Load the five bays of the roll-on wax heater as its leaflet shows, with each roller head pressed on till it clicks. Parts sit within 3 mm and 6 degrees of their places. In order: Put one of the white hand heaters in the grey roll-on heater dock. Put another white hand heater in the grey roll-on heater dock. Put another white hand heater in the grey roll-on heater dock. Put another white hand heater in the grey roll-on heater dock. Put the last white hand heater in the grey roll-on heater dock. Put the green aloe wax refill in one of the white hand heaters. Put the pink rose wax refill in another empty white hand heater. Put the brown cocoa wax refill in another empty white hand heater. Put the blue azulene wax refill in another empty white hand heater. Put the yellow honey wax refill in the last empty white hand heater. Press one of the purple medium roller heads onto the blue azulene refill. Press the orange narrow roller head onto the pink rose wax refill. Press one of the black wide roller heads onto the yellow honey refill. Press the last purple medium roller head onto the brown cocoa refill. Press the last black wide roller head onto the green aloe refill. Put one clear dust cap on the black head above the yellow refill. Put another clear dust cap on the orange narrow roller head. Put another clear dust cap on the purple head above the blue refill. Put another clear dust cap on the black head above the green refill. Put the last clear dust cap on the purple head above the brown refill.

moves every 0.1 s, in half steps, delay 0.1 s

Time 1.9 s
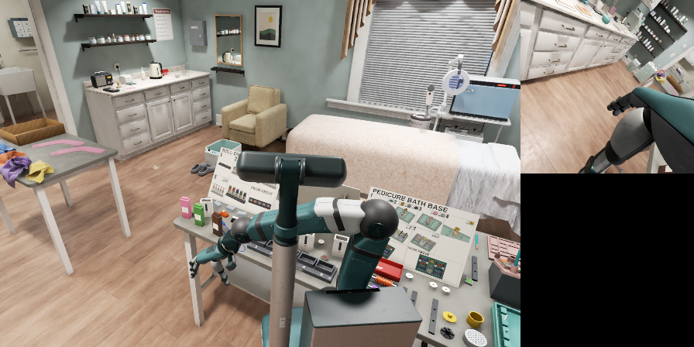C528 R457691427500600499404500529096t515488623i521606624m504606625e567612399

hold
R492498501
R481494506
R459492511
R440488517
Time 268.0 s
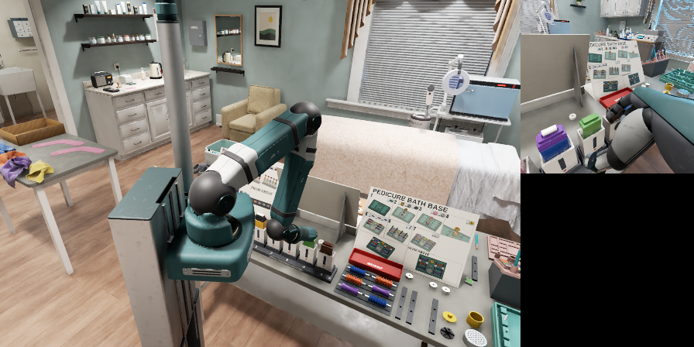C528 R538694481497579561600500505046t515505624i515588625m506544574e527569459

hold
B499500499
B497500497
B493500495
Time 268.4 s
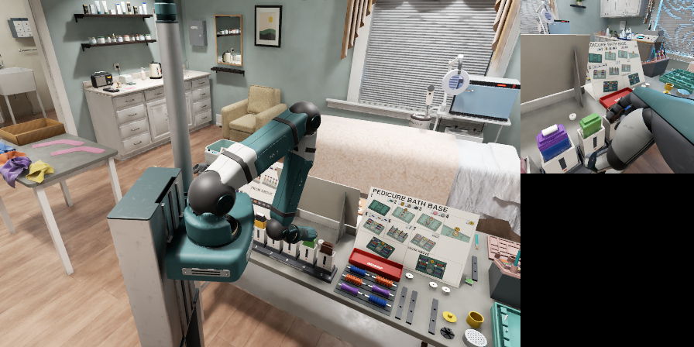C528 R537694480497579561600500505046t515505624i515588625m506544574e526569459

B489500492
B486500488
B483500485
B479500482
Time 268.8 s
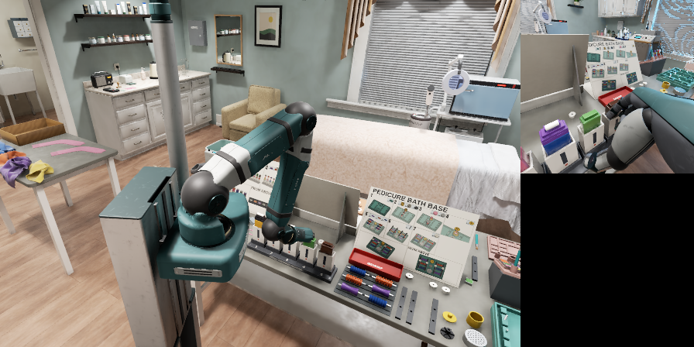C528 R534694478499579561600500502046t515505624i515588625m506544574e522569457

B475501479
R498498498 B472501477
R500500498 B469501476
R502500498500500500500 B465501474
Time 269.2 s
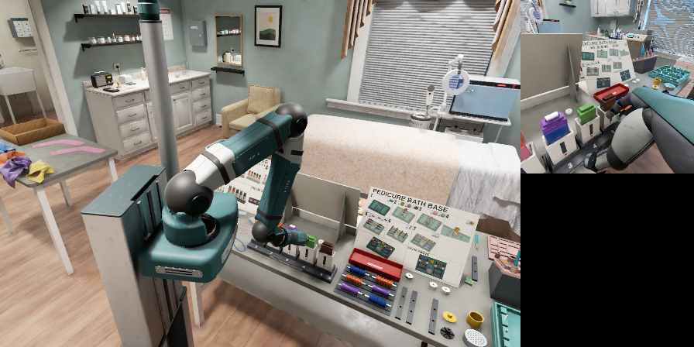C528 R527694474503579561600500496046t515505624i515588625m506544574e514569453

R500500500 B462501470
B459501468
B456502466
B453502463
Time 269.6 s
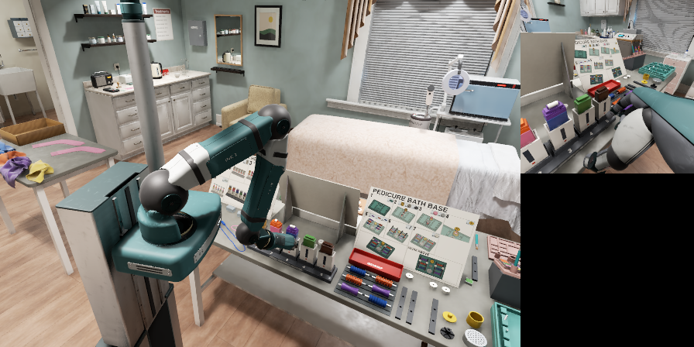C528 R516694468508580560599500487046t515505624i515588625m506544574e501569449

B451502462
B447502460
B444502457
B442502456
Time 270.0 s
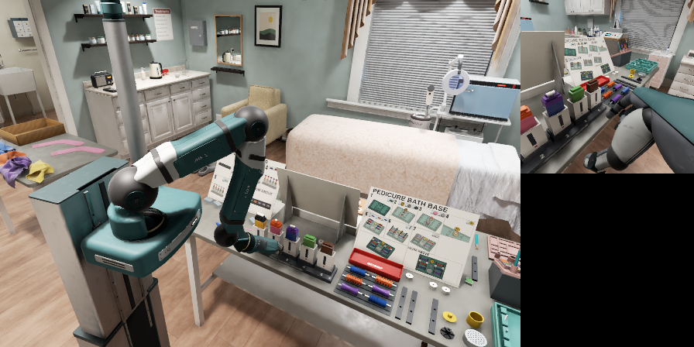C528 R501694463515579559597500475046t515505624i515588625m506544574e484569445

R500500498 B440503453
B437503451
B436503450
B433503449
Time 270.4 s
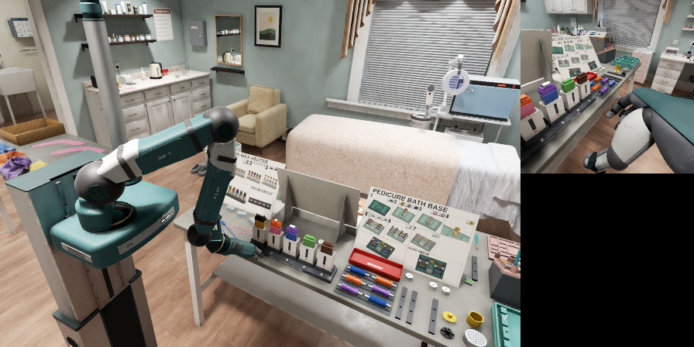C528 R483694458523580556592500462046t515505624i515588625m506544574e464569443

B432504447
B429504446
B428504445
B427504445
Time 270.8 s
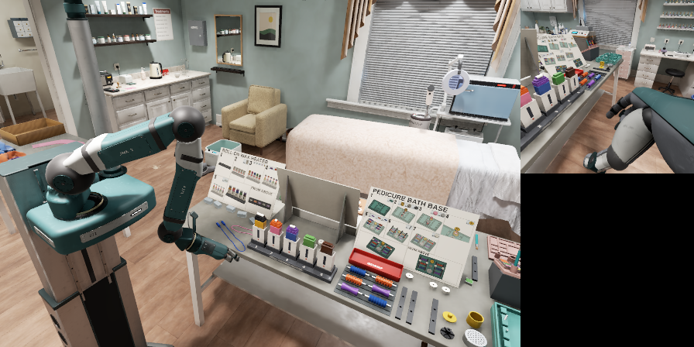C528 R462694456532580552585500448046t515505624i515588625m506544574e441569445

B425504443
B424504442
B422505440
B422505439
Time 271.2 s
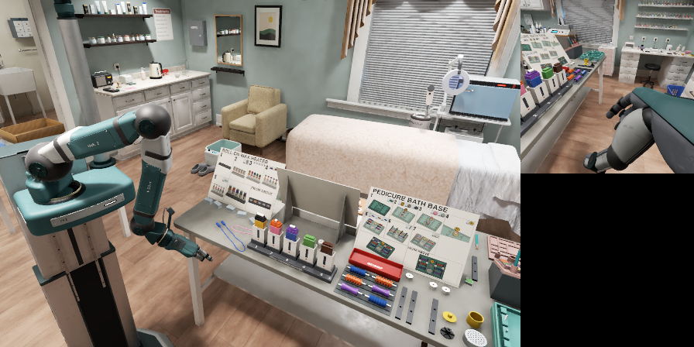C528 R439694458540580545575500434046t515505624i515588625m506544574e416569451

B421505440
B421505441
B420505439
B420505439
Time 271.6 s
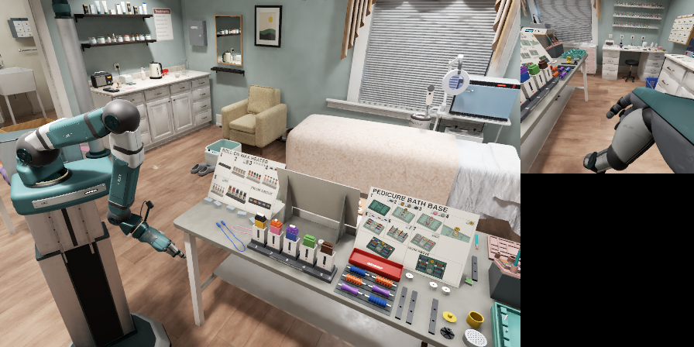C528 R416694465548580537562500421046t515505624i515588625m506544574e392569461

B420505439
B420505439
B420505439
B421505439
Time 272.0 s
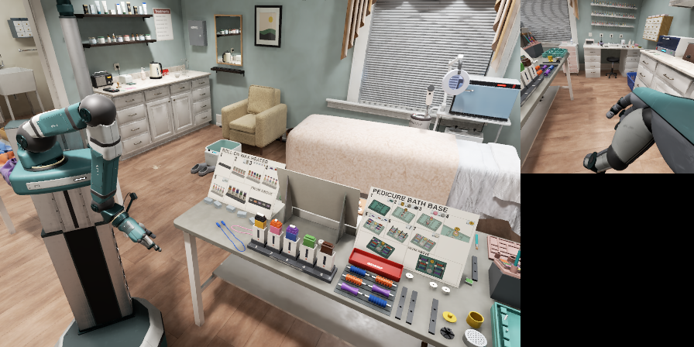C528 R394694475554580528546500411046t515505624i515588625m506544574e370569476

B421505440
B422505441
B423505442
B424505442
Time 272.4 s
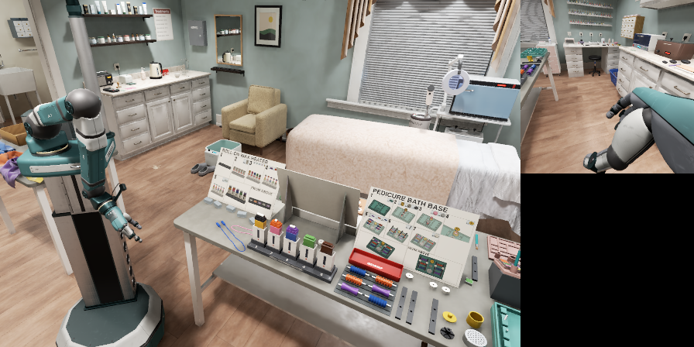C528 R374694489558580518530500405046t515505624i515588625m506544574e351569494

B424505444
B426504446
B427504447
B429504448
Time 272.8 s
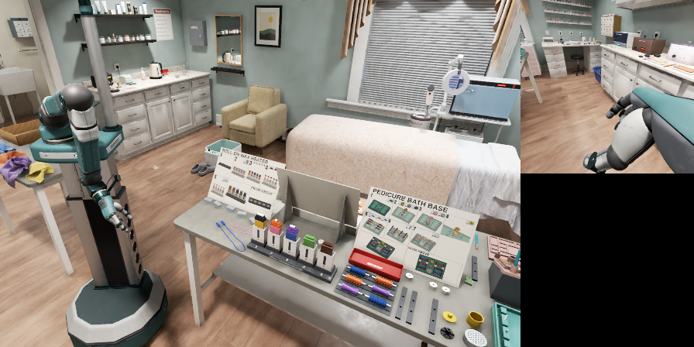C528 R359694505560580508513500401046t515505624i515588625m506544574e336569514

B431504449
B433503452
B435503453
B437503454
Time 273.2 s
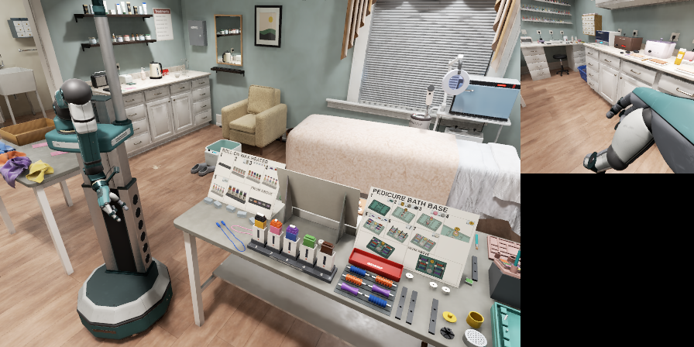C528 R347694522561580498498500400046t515505624i515588625m506544574e326569534

B440502456
B441502458
B444502459
B447502460
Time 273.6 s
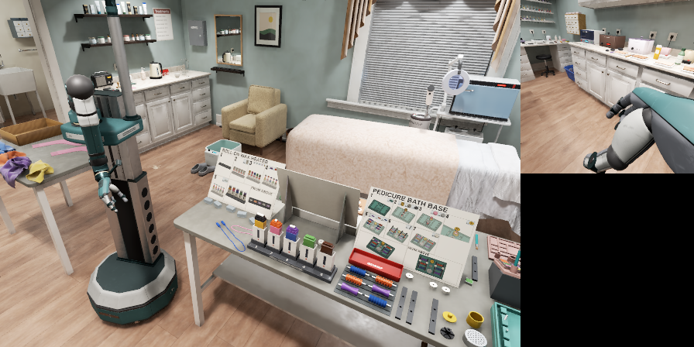C528 R339694538560580490484500401046t515505624i515588625m506544574e320569553

B450502463
B452501465
B455501468
B458501469
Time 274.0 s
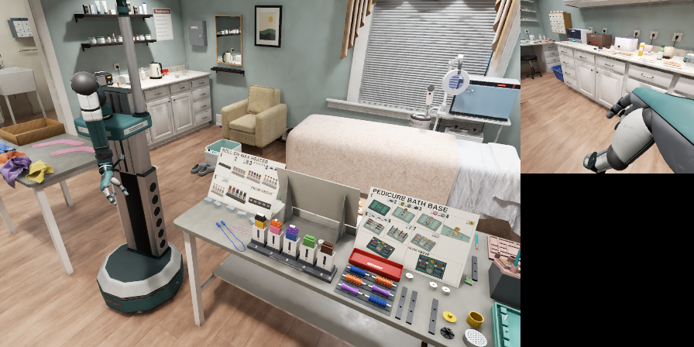C528 R334694552558580484474500403046t515505624i515588625m506544574e317569569

R500500498 B461501470
R500500498 B465501473
B468501476
B471500479
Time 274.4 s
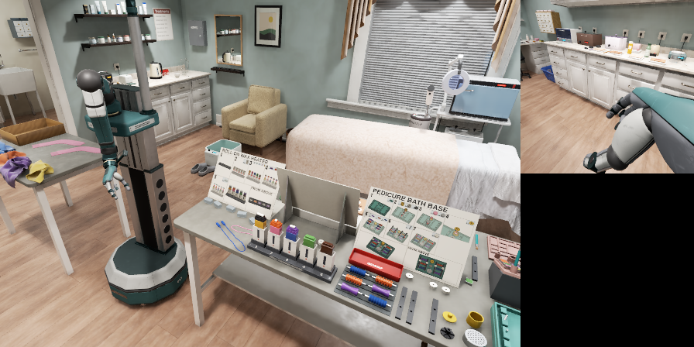C528 R331694562557580479466500406046t515505624i515588625m506544574e316569581

R500500500 B474500482
B478500483
B481500484
B484500487
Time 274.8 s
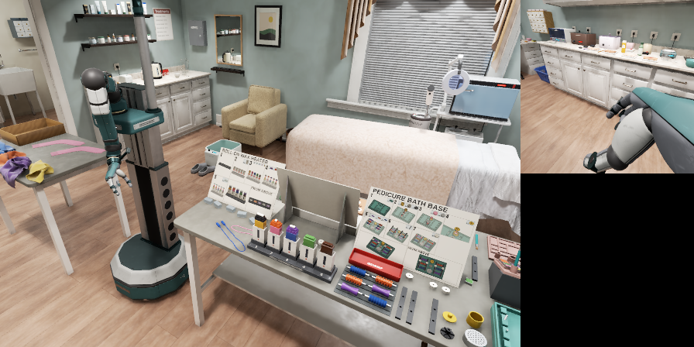C528 R331694570556580476461500408046t515505624i515588625m506544574e316569589

R500500500 B488500490
B492500492
B495500494
hold
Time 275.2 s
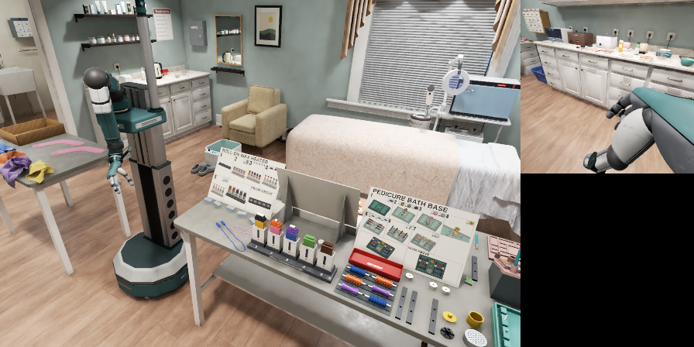C528 R331694573555580475460500409046t515505624i515588625m506544574e316569592

R500500500
hold
hold
B498500500
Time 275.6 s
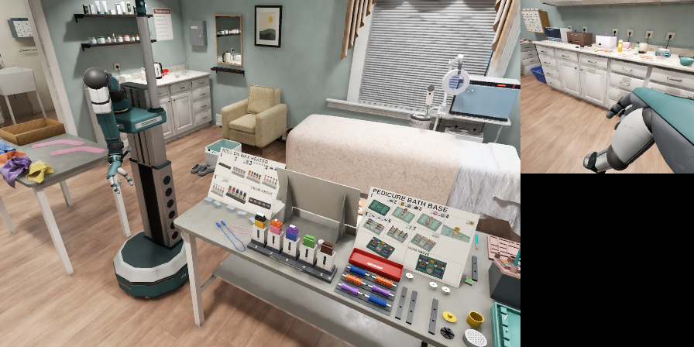C528 R330694572555580475459500409046t515505624i515588625m506544574e316569592

B492500499
B481500498
B469500497
B457500498
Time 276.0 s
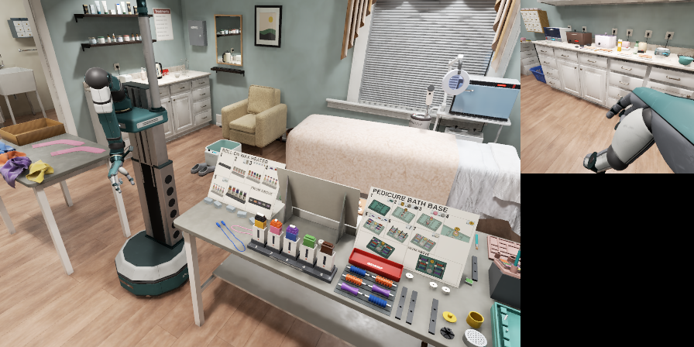C528 R333694578555579475459500409046t515505624i515588625m506544574e319569598

B448500497
B441500495
B436500493
B433500492
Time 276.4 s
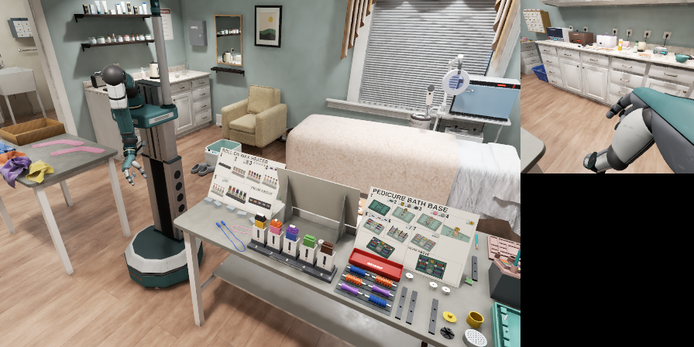C528 R344694598555579474457500410046t515505624i515588625m506544574e330569618

B431500491
B431500491
B434500492
B440500492
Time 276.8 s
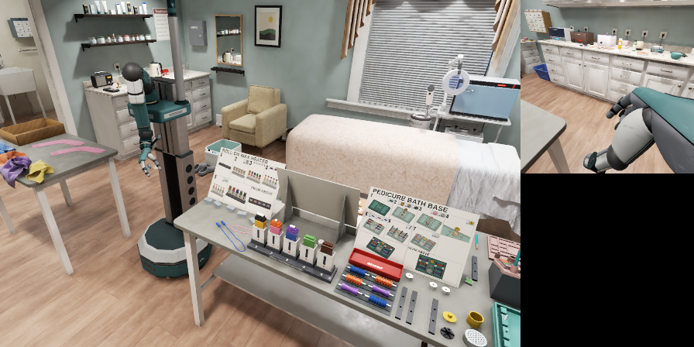C528 R356694622554579473455500411046t515505624i515588625m506544574e342569642

B448500493
B457500494
B467500496
B478500497
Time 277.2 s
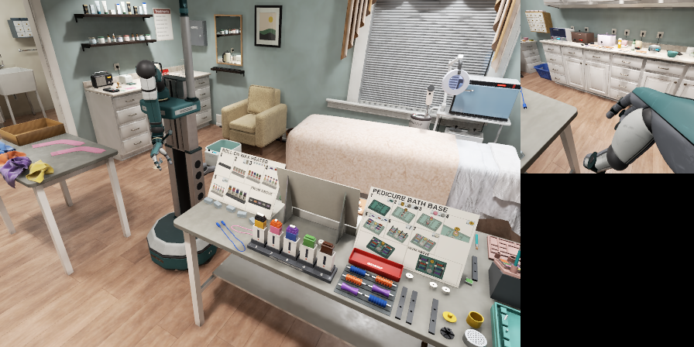C528 R364694637554580472454500411046t515505624i515588625m506544574e351569657

B490500499
B496500498
B496500496
B492500492
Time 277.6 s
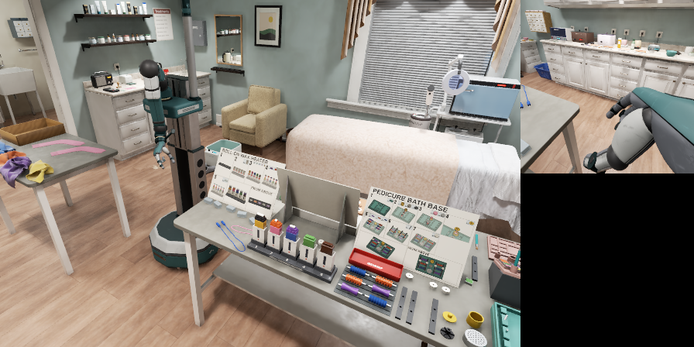C528 R365694639554580472453500412046t515505624i515588625m506544574e352569660

B487500489
B482500485
B479501482
B475501478
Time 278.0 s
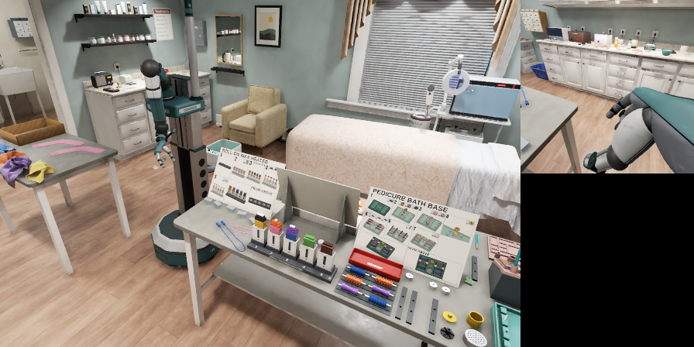C528 R365694644552580469450500414046t515505624i515588625m506544574e353569666

R498500500 B471501476
B467501474
B464501470
B460501467
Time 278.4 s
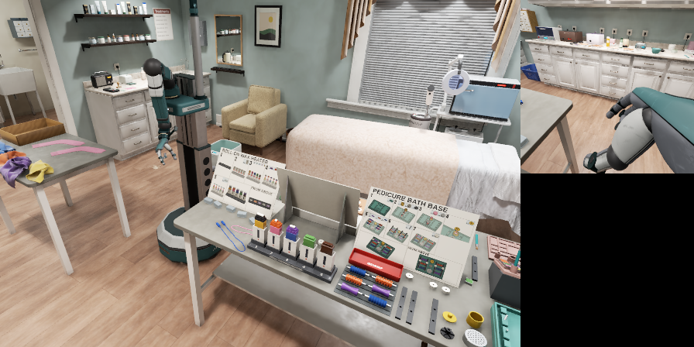C528 R364694654550580465443500418046t515505624i515588625m506544574e354569676

B456502464
B453502461
B450502459
B447502457
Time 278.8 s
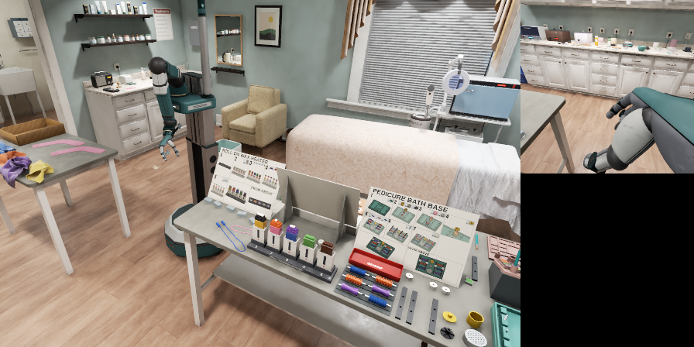C528 R365694668546580460434500425046t515505624i515588625m506544574e357569691

B444503453
B441503450
B439503450
B436503448
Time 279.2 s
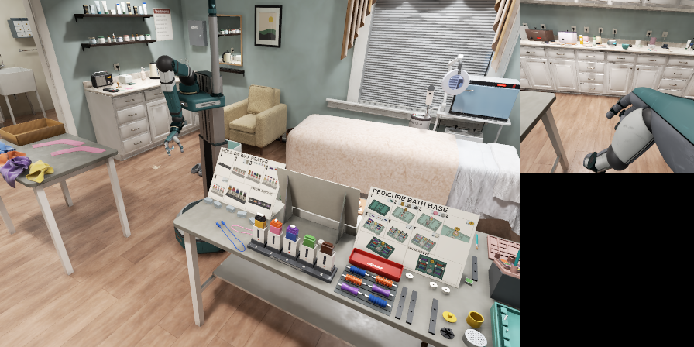C528 R368694685539579454424500435046t515505624i515588625m506544574e363569709

B433504445
B431504442
B430504442
R498500500 B428504441
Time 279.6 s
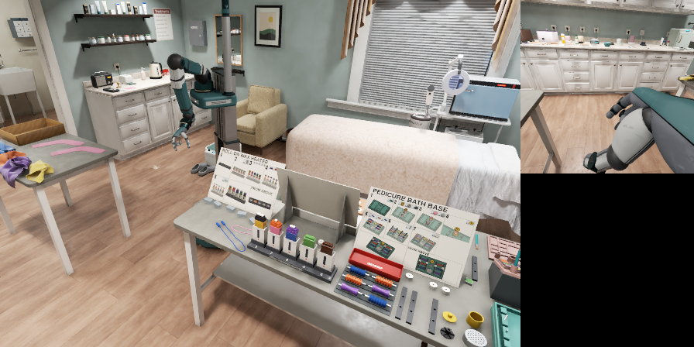C528 R374694705531579448414500448046t515505624i515588625m506544574e374569729

B426504439
B424505437
B423505436
B422505436
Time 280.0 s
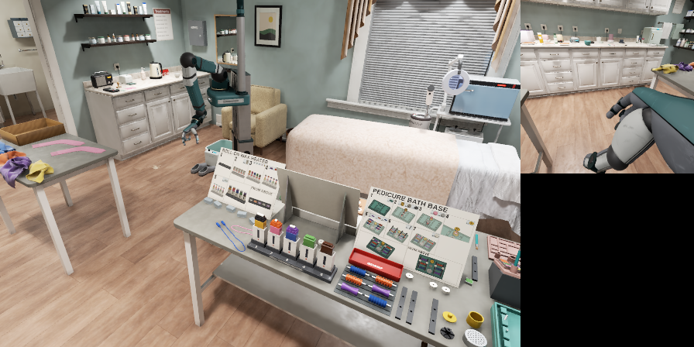C528 R385694725521580443406500465046t515505624i515588625m506544574e389569749

R500500500500500500500 B422505436
B422505435
B421505435
B421505435
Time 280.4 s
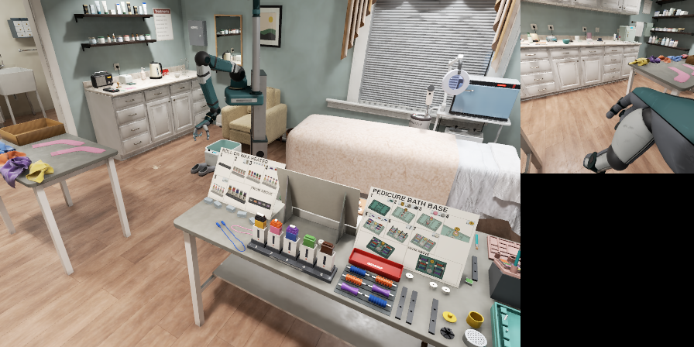C528 R400694743510580440401500484046t515505624i515588625m506544574e409569766

B420505434
B421505435
B421505435
B422506435
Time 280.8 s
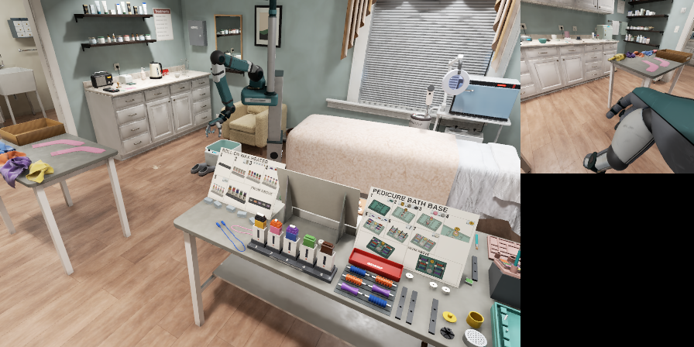C528 R419694758498580439400500503046t515505624i515588625m506544574e431569779

B422506435
B424505439
B425505441
R500500498 B427505442
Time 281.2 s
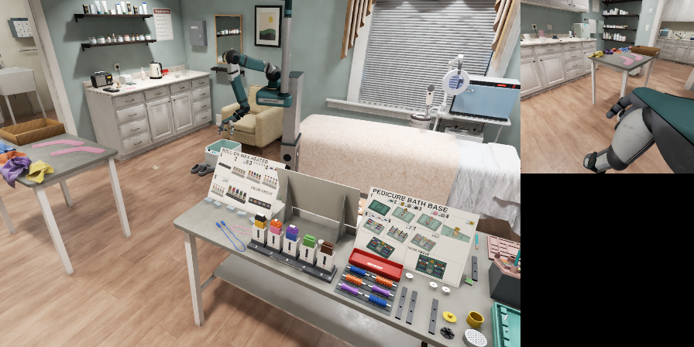C528 R439694770486580441402500522046t515505624i515588625m506544574e455569787

B428504443
B430504446
B433504447
B434504448
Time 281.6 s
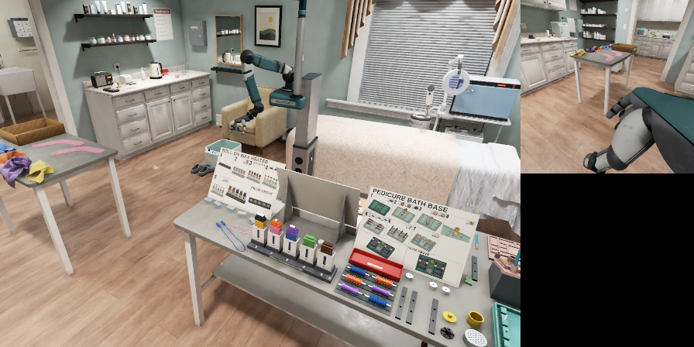C528 R459694776476580444408500539046t515505624i515588625m506544574e479569791

B436503451
B439503453
B442502455
B444502457
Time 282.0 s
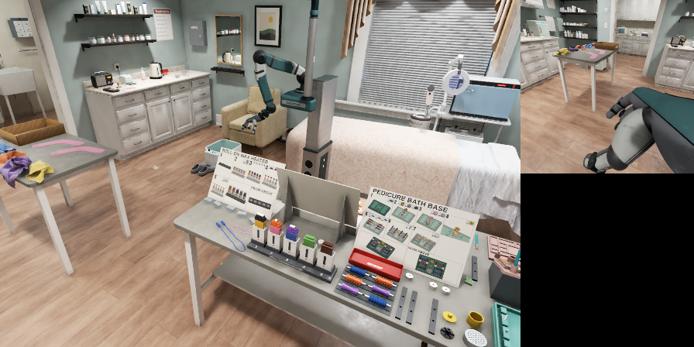C528 R478694779468580448415500552046t515505624i515588625m506544574e499569791

B447502459
B451502460
R500500500 B455501465
B457501468
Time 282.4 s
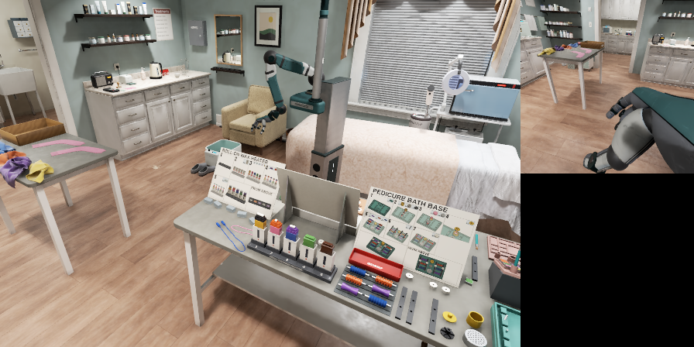C528 R493694779462579453421500562046t515505624i515588625m506544574e516569788

B460501469
B464501471
R500500500 B468501475
B472500478
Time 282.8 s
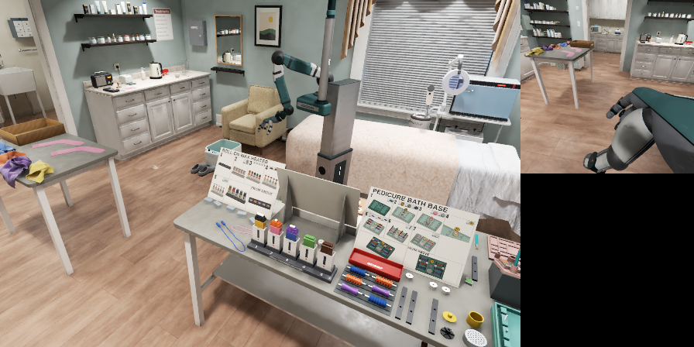C528 R504694777458579456427500569046t515505624i515588625m506544574e528569785

B476500482
B479500484
R500500500 B483500486
B488500489
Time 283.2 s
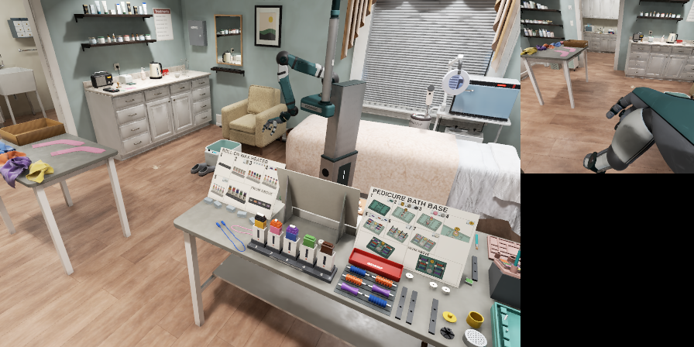C528 R511694775456579458431500572046t515505624i515588625m506544574e534569782

B492500491
B495500494
hold
hold
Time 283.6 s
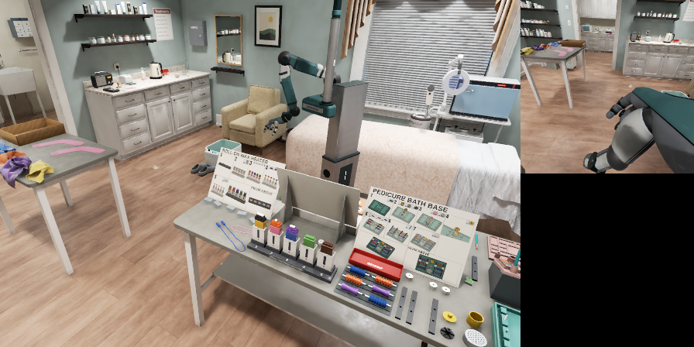C528 R512694775456579459432500573046t515505624i515588625m506544574e536569781

hold
B499500501
B496500505
B488500513
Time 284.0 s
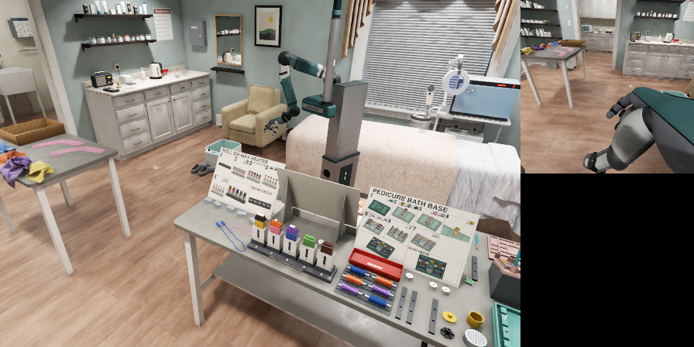C528 R512694774456579458431500573046t515505624i515588625m506544574e536569780

B479500524
B470499536
R503498495 B462498546
B454498553
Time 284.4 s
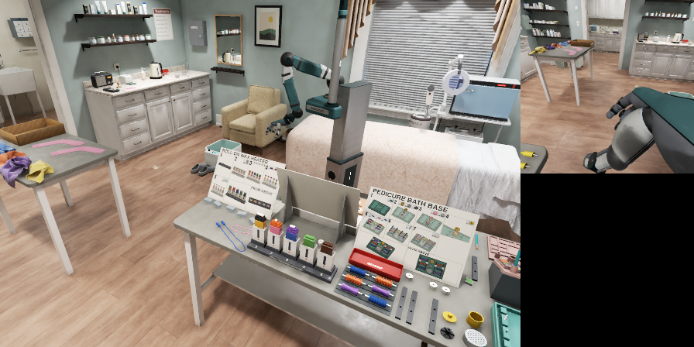C528 R519694756460579455425500566046t515505624i515588625m506544574e542569763

B447497560
B441496567
R502498498 B436495573
B432495575
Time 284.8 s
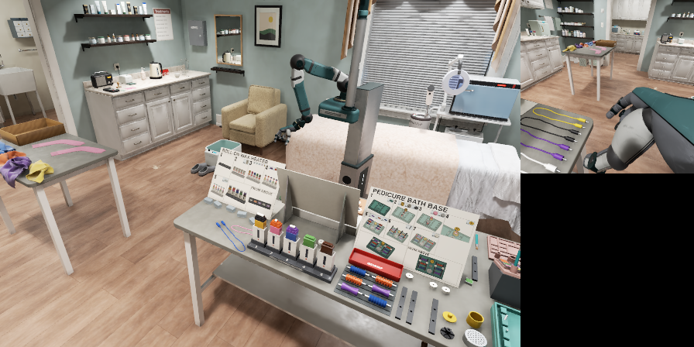C528 R537694718469580448414500551046t515505624i515588625m506544574e558569731

R502500500500500500500 B428494579
B426494580
B426494580
B427494578
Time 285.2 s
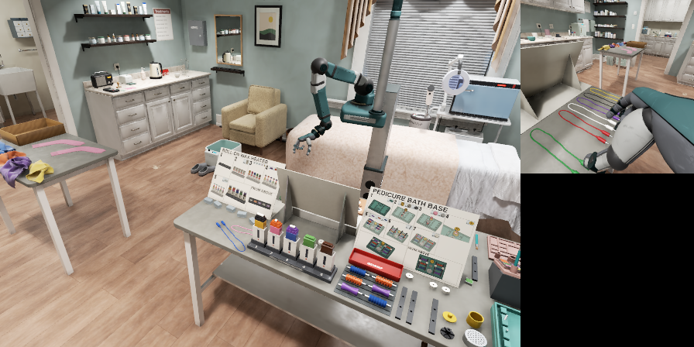C528 R569694677482580442405500530046t515505624i515588625m506544574e587569694

B428494578
B431495574
B435495570
B440495566
